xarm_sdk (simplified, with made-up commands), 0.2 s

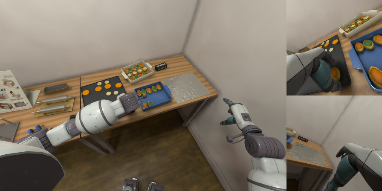R 516 -413 935, 56 -1 -83, 83 -2 56, 86, tips 21 -14 152, 22 130 153, 9 54 93. L 507 194 840, 0 0 -100, -68 -74 0, 62, tips 21 -17 153, 33 -99 154, 10 -99 155. Base. Head 9 53. Camera 129 12 1519, 59 9 -80, 15 -99 0
right.set_servo_cartesian([515.7, -413.2, 935.4, 146.3, -0.1, 89.0])
right.set_gripper_position(611)
right.move_thumb(21.5, -13.9, 151.8)
right.move_index(21.8, 129.9, 152.7)
right.move_middle(8.6, 54.2, 92.9)
left.set_servo_cartesian([507.1, 193.7, 839.6, 179.8, 0.1, -42.7])
left.set_gripper_position(442)
left.move_thumb(21.4, -16.8, 153.3)
left.move_index(33.3, -99.3, 154.5)
left.move_middle(9.5, -99.1, 154.9)
base.move(0.0, 0.0, 0.0)
head.move(8.9, 53.4)

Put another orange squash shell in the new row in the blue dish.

right.set_servo_cartesian([515.8, -413.4, 935.6, 146.2, -0.1, 89.0])
right.set_gripper_position(613)
right.move_thumb(21.2, -13.5, 151.9)
right.move_index(22.0, 129.5, 152.5)
right.move_middle(8.6, 54.1, 92.8)
left.set_servo_cartesian([512.5, 198.5, 832.6, 179.8, 0.0, -42.7])
left.move_thumb(21.6, -16.4, 153.3)
left.move_index(33.3, -99.5, 154.5)
left.move_middle(9.5, -99.2, 154.9)
base.move(0.0, -0.1, 0.0)
